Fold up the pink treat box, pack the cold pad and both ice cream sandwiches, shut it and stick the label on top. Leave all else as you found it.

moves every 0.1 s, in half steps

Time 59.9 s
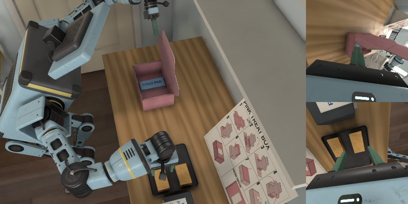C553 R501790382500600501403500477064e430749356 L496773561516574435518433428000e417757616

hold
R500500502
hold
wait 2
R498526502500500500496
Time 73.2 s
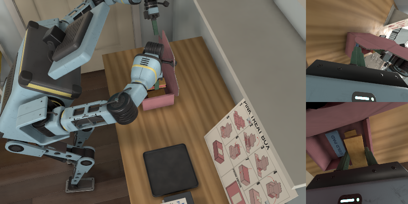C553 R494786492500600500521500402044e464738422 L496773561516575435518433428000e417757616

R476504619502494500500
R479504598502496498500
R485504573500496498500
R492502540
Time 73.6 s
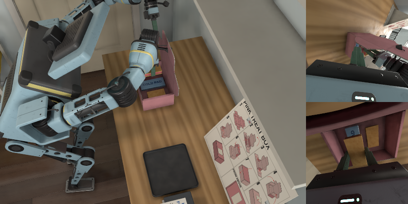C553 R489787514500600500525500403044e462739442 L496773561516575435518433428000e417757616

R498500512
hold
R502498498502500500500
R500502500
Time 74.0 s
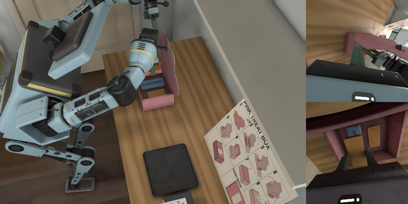C553 R489787516500600500525500403044e462739444 L496773561516574435518433428000e417757616

R504522499
R506546499
R506566499
R502572500
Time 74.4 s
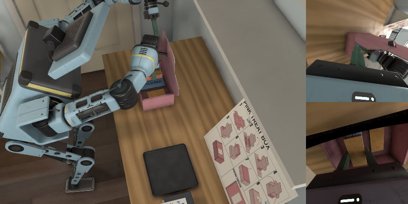C553 R490796516500600500525500403044e464744443 L496773561516574435518433428000e417757616

R500568500
R500556500
R500538500
R498522500500500500518
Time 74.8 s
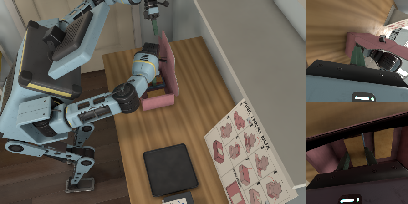C553 R490809516500600500525500403044e465750443 L496773561516575435518433428000e417757616

hold
R500502500
hold
hold
hold
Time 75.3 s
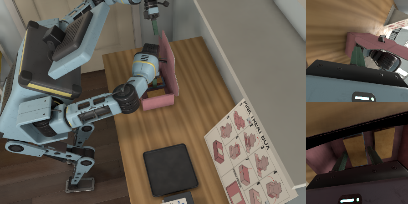C553 R490810516500600500525500403062e465750443 L496773561516574435518433428000e417757616

R500482500
R500460500e494474503
R500440500e492464501
R500430500e491460505
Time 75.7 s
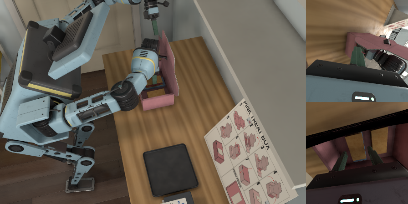C553 R490800516500600500525500403062e464746443 L496773561516575435518433428000e417757616

R500426500e490466504
R503428493500500500460e491470497
R512450458500500500460e501474467
R522470420500502500460
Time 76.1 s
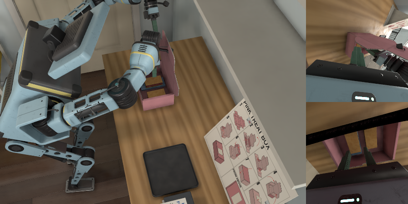C553 R492787510501600500525500403032e463739440 L496773561516574435518433428000e417757616

R527480401500500502461
R527482401
R527482401
R527480401
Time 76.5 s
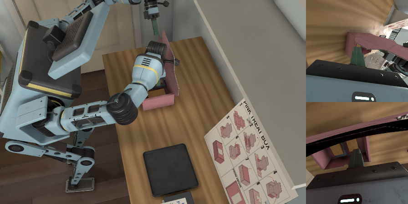C553 R498783488500600501525501403000e464738421 L496773561516574435518433428000e417757616

R527480401e490494425
R527480403e487494431
R531480414502502502500e487496441
R536480430509502503500
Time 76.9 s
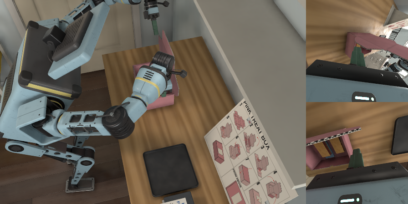C553 R504778468500600503525503403000e461737405 L496773561516574435518433428000e417757616

R537482454523500507500
R535486478540500512500
R540486494549500513500
R542484499551500512500
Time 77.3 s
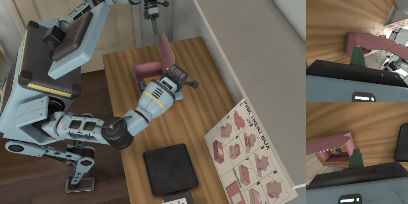C553 R513775463492594532524533409000e461742397 L496773561516574435518433428000e417757616

R543480501551500514500
R541480502549500513500
R536484500540500510500
R528486500531500507500
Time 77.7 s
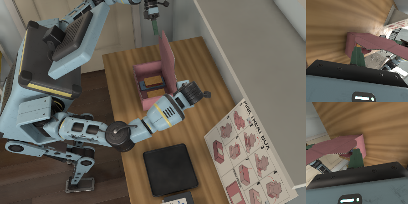C553 R521770463485577561520563425000e463750398 L496773561516575435518433428000e417757616

R514492502517500505500
hold
hold
hold
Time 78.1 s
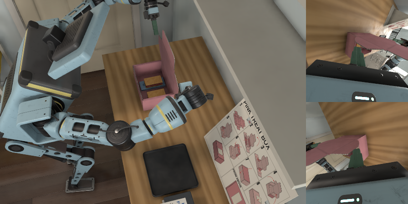C553 R522769463483574565519567428000e463751399 L496773561516574435518433428000e417757616

R500500516 L508500489
R499500531 L515500477500498500500
R498502529 L513500480
R498502514 L506500487
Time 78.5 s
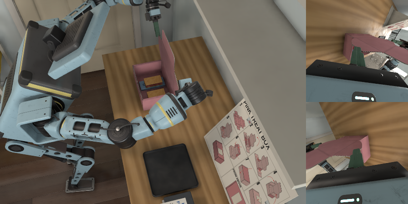C553 R522770468483574565519567428000e464751402 L498773557517575436518434428000e419757615

R497500509
L501500492
hold
hold
R486500502502500500500 L488500490498500500500
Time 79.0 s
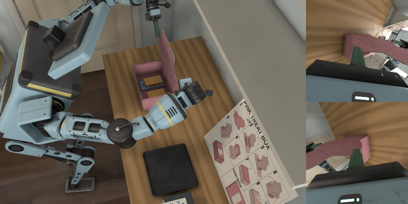C553 R522770468484575565518567428000e464751402 L498773557517575436519434427000e419757614

R474500500502504500500 L474500488498498500500
R462500500502506500500e482502446 L465500481498494500500
R456502505500508500500 L463500473498492500500
R450502514500510500500 L462500463498490500500
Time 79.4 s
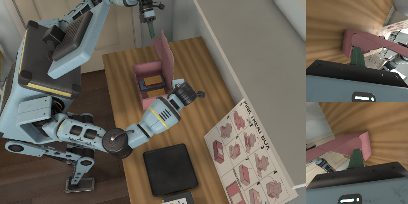C553 R514769467488575565515567427000e461751392 L491773554520575437523433429000e414757618

R447502522502512500500 L463500455498488500500
R448502532 L469502446
R452502542 L477502441500498500500
R459504551 L488504437
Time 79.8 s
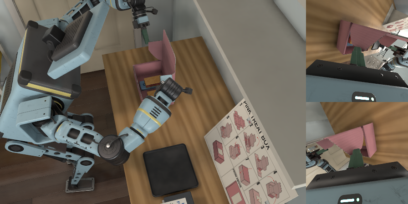C553 R504769473490574566512567427000e457752385 L485772544523575438526433430000e412757620

R470504555e506490513 L500504437e527490482
R480502554 L509502444e531488477
R491500546 L515500453e529490477
R498498541 L518500463
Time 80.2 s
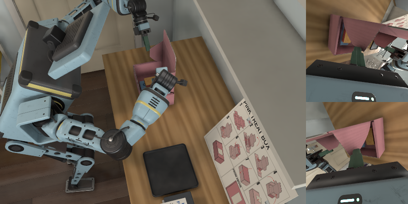C553 R500770484490574566512567427000e459750390 L486772532523575438526433430000e418755615

R502500526 L515500479
R506498485 L499498518
R511496442 L483496557
R522496420 L480496582
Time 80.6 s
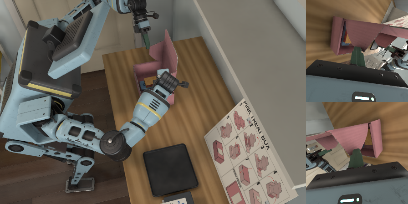C553 R502769479490574567512567427000e459750388 L485772537523574437526433430000e417755616

R528494423 L486494581
R521496452 L494496552
R507498483 L499500518
R502500498
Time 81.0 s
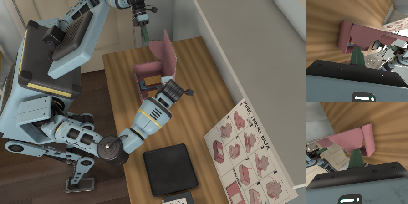C553 R505768471490574567512567427000e457751384 L484771547523574437526433430000e410757620

L500500500
hold
hold
R528496508500502500500 L530496508
R554492520 L558492511
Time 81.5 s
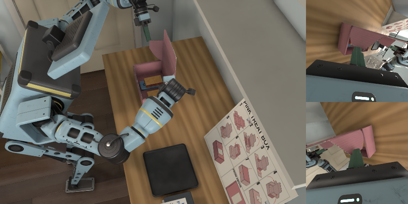C553 R507768471491574567511567427000e458751386 L486771547523574437526433430000e412757619

R558492537 L570490497e549488464
R546492551 L565490478e550484460
R524490551e517488558 L545490467e541484463
R507494543e512486541 L527494463
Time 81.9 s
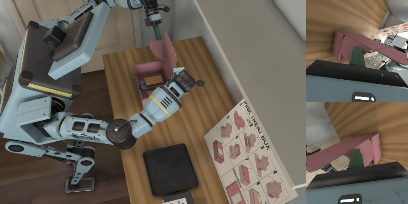C553 R517766482490574567511567427000e463749400 L500769543523575437526433430000e422754611

R498494537 L515494465500500498500
R490502530 L508500470
R483502519501500496500 L494502477501500496500
R471504507502500490500 L477504481500500490500
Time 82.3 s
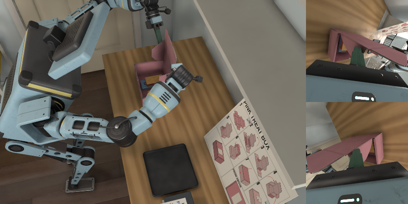C553 R515766486493574567512567427000e464748402 L501769538525575438525434429000e425753609

R460508502504500487500 L463508482502502486500
R453512499506498485500 L456512480504502485500
R445520496505498483500 L450518479503502483500
R441528495505498481500 L446526478503502479500
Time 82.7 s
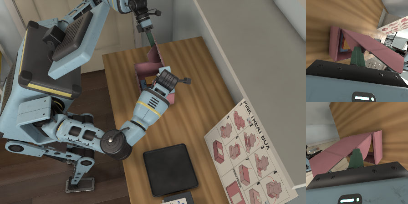C553 R507767484501573569519567428000e459750389 L492770536533573440518433428000e418755615

R438538493507498481500e468514434 L444536478505502477500
R440546493507498479500e466518438 L446542478505502477500e456510529
R446552494507498479500e468526448 L453548481505502479500
R453554497507496479500e471528456 L459552484505502479500
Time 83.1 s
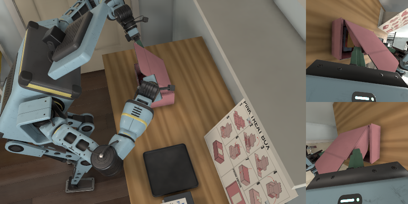C553 R495775481514568572531566431000e452754376 L481778533545569443506434425000e408758622

R461556498505496481500e474522464 L466552487505502479500
R467554499505498481500e477526469 L474550488505502479500
R474550500506498485500e482522478 L480544489503502481500
R480544501504498487500e488520486 L484538490502502486500
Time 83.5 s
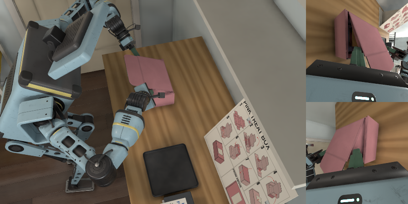C553 R489785480523563574541563434000e446759368 L475789532555564446496437422000e402762625

R486534502502498490500 L489530494502502490500
R488526502503498493500 L493522493501502492500
R492516503502498498500 L495512495
R494510503
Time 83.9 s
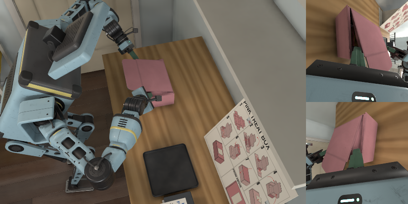C553 R488790480527560575545562435000e445761367 L473794531558561447492438422000e400765626

hold
hold
R498500486 L496494513
R499490470 L496490529500502502500
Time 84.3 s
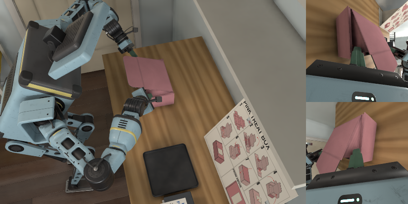C553 R488790478526560576545562435000e444761366 L473793533558561446492438422000e399765626

R491464467496496503500 L519496542498504514500
R480442473494494503500 L548506545494510529500e515506494
R475432480494494503500 L564510547494512539500e544512481
R471430484492494503500 L566512544492512542500e558508473
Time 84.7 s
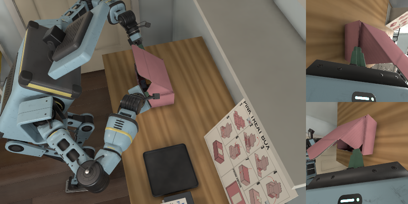C553 R483777472522563574546560435000e440758362 L483794543539570441502435424000e401765625

R468426489494494501500 L567510540492514540500
R468428503499494496500e496472501 L568514532495516533500
R470430517506496489500e497468505 L570518520496518527500
R472436527508496485500 L568522508497520523500
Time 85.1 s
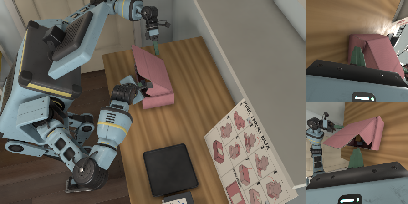C553 R476761473523561575552558437000e439751362 L498797549513574434508433426000e418766616

R474442530508496485500 L564522496499520516500
R477448534508496487500 L561524488500520512500
R479454550510496484500 L552522468504514512500
R485464571511496482500e530472540 L544518443509508509500
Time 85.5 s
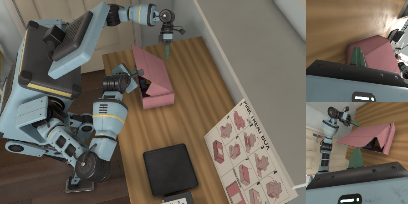C553 R471751483527554580560555442000e442746366 L510802543497575433505434425000e435767598

R490476577511496482500e533474545 L532514420513504506500
R494488568508496485500e533484543 L523510403515502504500
R499496543507498491500e521492529 L518506396517500503500
R500500516 L514504395517500503500
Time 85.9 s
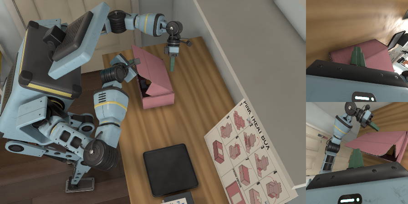C553 R470749495530547583566553446000e448742375 L515804523492581442505442418000e445765580

L512504407514500502500
L511502425512500500500
L507502456
L501500484502500500500
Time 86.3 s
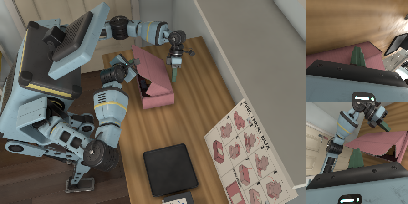C553 R470749495530547583566553446000e448742375 L516805509491585448506448415000e449762565

L500500500
hold
hold
R501508506 L493500497
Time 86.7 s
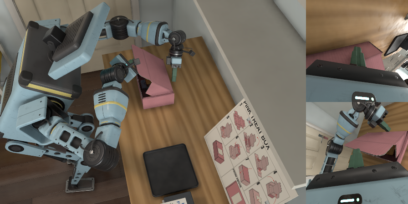C553 R470749495530547583566553446000e448742375 L516804509492585448506448415000e449762566

R504520514500498500500 L485500496
R506524513 L484500499
R507522507 L490500498
R498524500 L496500499
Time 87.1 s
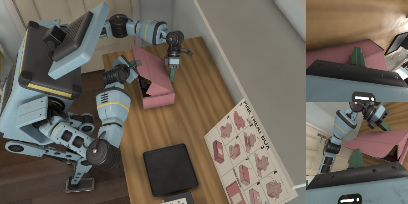C553 R471753497529546584567553447000e450744376 L514804508492585448506448415000e448763569

R489534496 L498500498
R487548496
R485562494
R489572496e501528492
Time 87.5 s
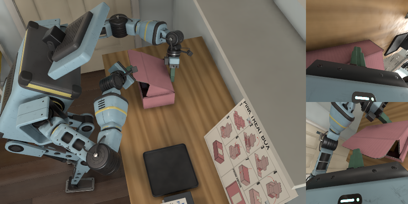C553 R466763496529546584567553448000e449748374 L514804509493585448506448415000e448763570

R500580498e506534497
R514586502e508542501
R525584504
R529570506
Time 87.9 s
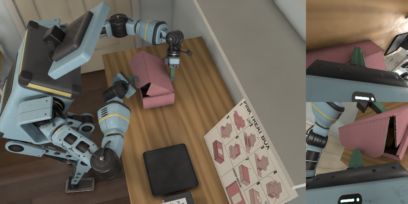C553 R468779497529547584566553447000e451757374 L514804509493585448506448415000e448762570

R533554507
R535540507
R536526509
R525520506497500505500
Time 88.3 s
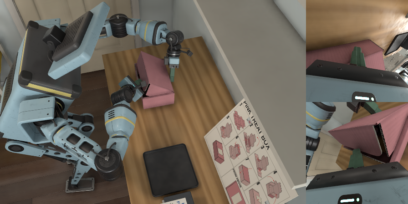C553 R476787498529547583566553447000e452762376 L514804509492585448506448415000e448762570

R506520501496500513500
R496520499495500519500
R494520499495500521500
R494520499495500519500
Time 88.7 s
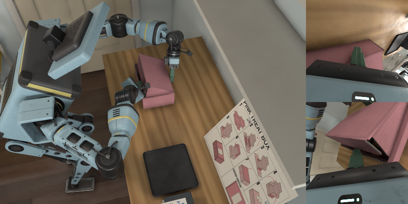C553 R475791498522553582559560446000e453761377 L514804508492585448506448415000e448762570

R493520497495502519500e503490506
R496514499496502513500
R496512499497500507500
hold
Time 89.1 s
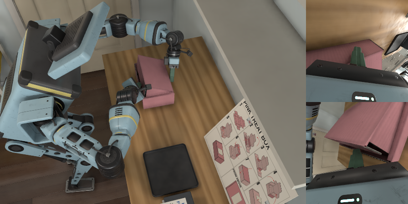C553 R474792498518556581554563445000e453760377 L514804508492585448506448415000e448762570

hold
L506492501
L513480504500500500500
L514450510496494490500
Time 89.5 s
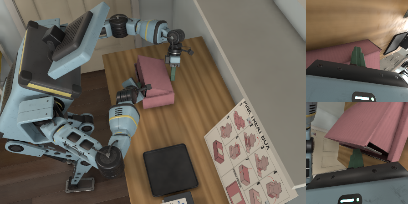C553 R474792498518555581554563445000e453760377 L515801509493585448506448415000e449761568

L504424516491490483500
L485418519488486478500
L464432516490486477500e459474600
L443450513491488479500
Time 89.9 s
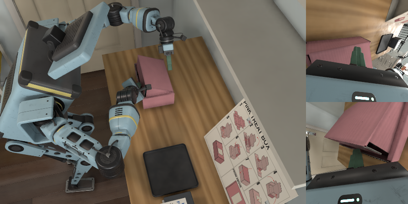C553 R474792498518556581554563445000e453760377 L510785512512581442505441419000e443756584

L429460509489488479500
L422464508489488479500
L418468505491490481500
L412478495494494489500
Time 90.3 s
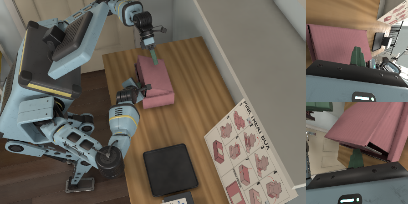C553 R474792498518556581554563445000e453760377 L493777514529573438502435424000e430754604

L409490488e460486541
L429512487e472490527
L456536491
R491500497 L477550493
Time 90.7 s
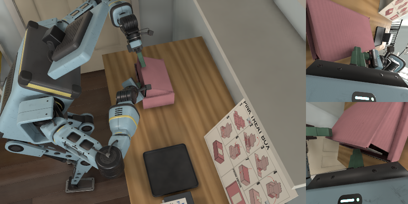C553 R474793498518556581554563444000e453760377 L480781511530573438502435424000e423753610

R480488491498502502500 L483552495
R490470449489514510500 L488552498
R511458399479532519500 L491550497500500500500
R531460384473540524500 L494544499
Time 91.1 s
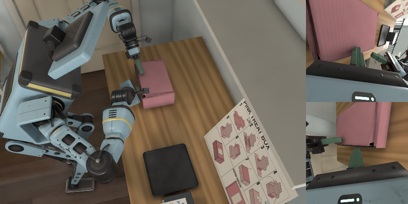C553 R473786484524566571538561431000e448755370 L477792511529573438502434425000e423758612

R544470392474542526500e461460468 L498536498
R554476394472542527500e470464478 L500528500
R559478388472542527500e475472484 L500520500
R557476382479544523500e470488474 L500496500
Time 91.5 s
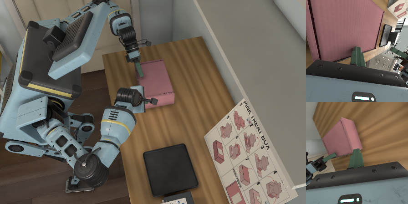C553 R485781460528583549502551414000e440748364 L477796511529572437502434425000e422761612

R548478381490544516530e458496466 L502472502
R538478377501544508500 L518468511498504512500
R527480376510544500500 L538482524494510527500
R523482375514544498500 L550492533489512534500
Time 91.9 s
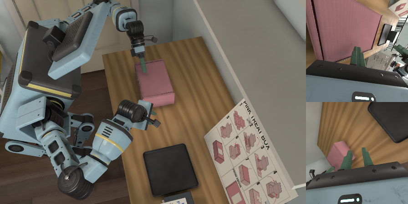C553 R492776437537583542475552418030e428751354 L481791513520574436506433426000e424760610

R521484375514542498500 L552494534487514534500
R517482376514542498500 L550492537489514534500
R515484374514544498500 L550492535491512534500e540504455
R511490375514540496500 L543494530490510528500e538498456
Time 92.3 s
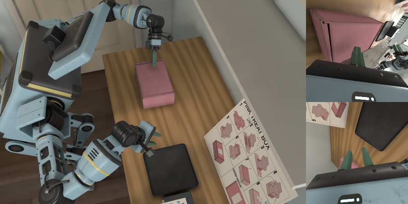C553 R496773406552577536450562439030e411758346 L493790522492569428518430431000e431763603

R503496374512534496500 L536496525492508524500e534502456
R493502374510528498500 L521498515496506515500
R487508375508524501500 L507500505
R483514375506522499500e442532493 Le500498500
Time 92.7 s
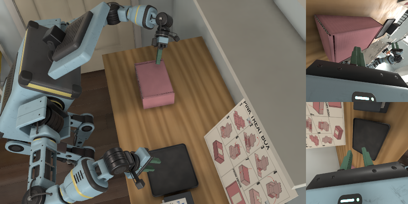C553 R495773382559574531441566454030e396763342 L497789525483565426522430432000e436764596

R483514377506522499500
R483514379508524499500 L502500500
R481516379508524499500
R485524391508522499500
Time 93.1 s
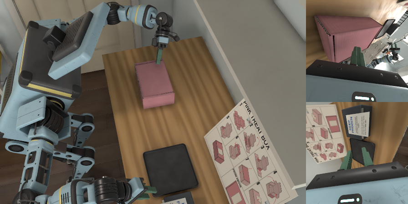C553 R491777352566572524434570471030e385769341 L497789525483566427522430432000e436763596

R489538405508522499500
R497552440506518499500
R502560475504514499500
R503544495502508500500
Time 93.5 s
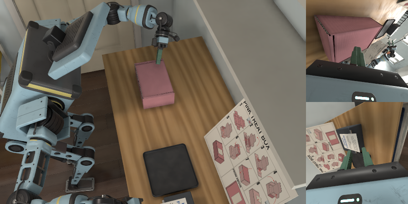C553 R490788341568571519432571482030e380770341 L497789525483566427522430432000e436763596

R500518500500504500500
hold
R500498502
R502500502
